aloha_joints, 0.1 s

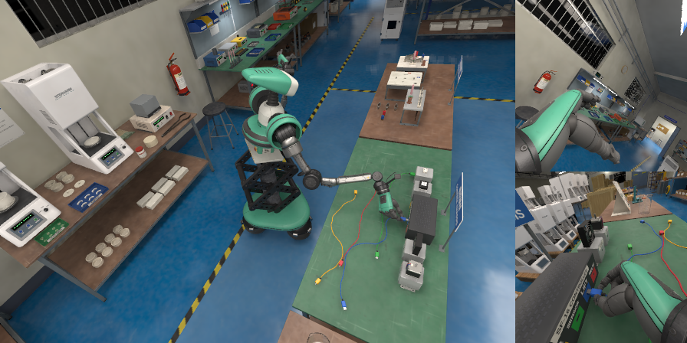R joints 26 32 25 78 -28 -78 125, 464 -733 40, 49 -54 -68, -74 -67 0, 0, tips 15 38 123, 16 61 125, 7 45 62, -10 43 56, -22 42 51. L joints 38 24 20 141 -53 -85 83, 382 528 465, 70 71 -7, 64 -66 -39, 96, tips 15 12 123, 21 -106 124, 4 -106 125, -13 -107 122, -28 -104 102. Torso joints 151. Base. Camera -220 -1324 1170, 7 73 -68, 95 -26 -18
[0.662, 0.411, 0.349, 2.468, -0.919, -1.478, 1.444, 1.00, 0.015, 0.012, 0.123, 0.021, -0.106, 0.124, 0.004, -0.106, 0.125, -0.013, -0.107, 0.122, -0.028, -0.104, 0.102, 0.463, 0.556, 0.442, 1.369, -0.495, -1.356, 2.187, 0.00, 0.015, 0.038, 0.123, 0.016, 0.061, 0.125, 0.007, 0.045, 0.062, -0.010, 0.043, 0.056, -0.022, 0.042, 0.051, 0.151, 0.000, 0.000, 0.000]

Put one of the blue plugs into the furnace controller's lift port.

[0.663, 0.411, 0.347, 2.467, -0.921, -1.478, 1.444, 1.00, 0.015, 0.012, 0.123, 0.021, -0.106, 0.124, 0.004, -0.106, 0.125, -0.013, -0.107, 0.122, -0.028, -0.104, 0.102, 0.485, 0.562, 0.433, 1.340, -0.497, -1.346, 2.190, 0.00, 0.021, 0.075, 0.101, 0.025, 0.019, 0.100, 0.007, 0.045, 0.062, -0.010, 0.043, 0.055, -0.022, 0.042, 0.051, 0.151, 0.000, 0.000, 0.000]
